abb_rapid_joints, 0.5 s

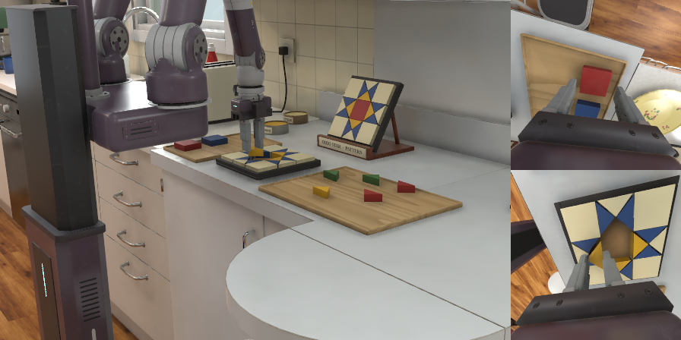R joints -32 25 41 91 0 23 123, 367 6 67, -1 0 -100, 100 -1 -1, 28. L joints 24 28 31 112 2 9 -23, 343 311 58, 1 0 -100, -5 100 -1, 70. Torso joints 839. Base. Camera -618 -1460 499, 54 80 -27, 82 -57 -4
T_ROB_R: MoveAbsJ [-32.3,25.4,40.8,91.3,0.4,22.8,122.9], vmax, fine, tool0;
T_ROB_R: g_MoveTo 27.6;
T_ROB_L: MoveAbsJ [23.6,27.7,31.4,111.7,2.3,8.9,-23.3], vmax, fine, tool0;
T_ROB_L: g_MoveTo 70.2;
Set_torso [838.6];
Set_base [0.0,0.0,0.0];

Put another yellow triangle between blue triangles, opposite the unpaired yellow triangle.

T_ROB_R: MoveAbsJ [-32.1,25.4,40.9,91.3,0.3,22.7,122.6], vmax, fine, tool0;
T_ROB_R: g_MoveTo 24.5;
Set_base [0.1,0.0,0.0];
